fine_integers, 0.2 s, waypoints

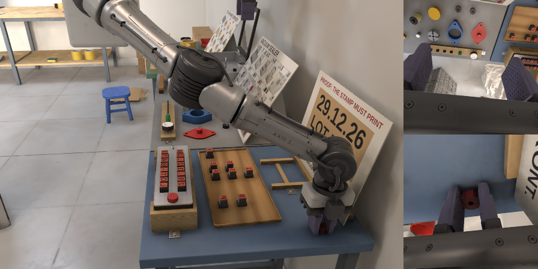R 558 -597 17, 0 0 -100, 100 6 0, 22. L 444 -62 392, 0 0 -100, 0 -100 0, 94. Base. Camera 274 -1141 546, 3 88 -48, 100 -3 0
55834,-59702,1674,-21573,-22828,86,2210,44440,-6229,39237,-31414,4,7,9400,0,0,0

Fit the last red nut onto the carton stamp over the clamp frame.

55731,-59799,4174,-21556,-22847,82,47,44437,-6273,39246,-31418,2,6,9400,1,5,2
